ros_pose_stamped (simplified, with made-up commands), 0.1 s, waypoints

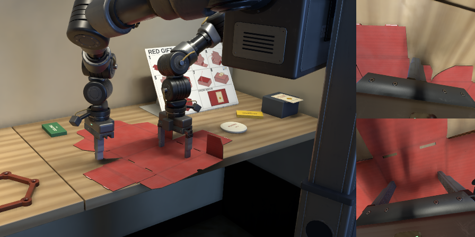R 449 -79 15, 0 -1 -100, -100 8 0, 110. L 563 150 31, 1 1 -100, 96 -28 0, 0. Base. Camera -367 956 590, 58 -74 -33, -78 -62 4
right_pose: {position: {x: 0.4494, y: -0.0786, z: 0.0147}, orientation: {x: 0.677, y: -0.736, z: 0.002, w: 0.002}}
right_gripper: {position: 0.1100}
left_pose: {position: {x: 0.5631, y: 0.1505, z: 0.0309}, orientation: {x: -0.800, y: -0.600, z: -0.007, w: 0.003}}
left_gripper: {position: 0.0000}
base: {forward: 0.0000, left: 0.0000, turn_left: 0.000}

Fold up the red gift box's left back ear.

right_pose: {position: {x: 0.4496, y: -0.0783, z: 0.0019}, orientation: {x: 0.676, y: -0.737, z: -0.002, w: 0.003}}
left_pose: {position: {x: 0.5643, y: 0.1400, z: 0.0440}, orientation: {x: -0.799, y: -0.601, z: -0.001, w: 0.000}}
base: {forward: 0.0001, left: 0.0000, turn_left: -0.001}
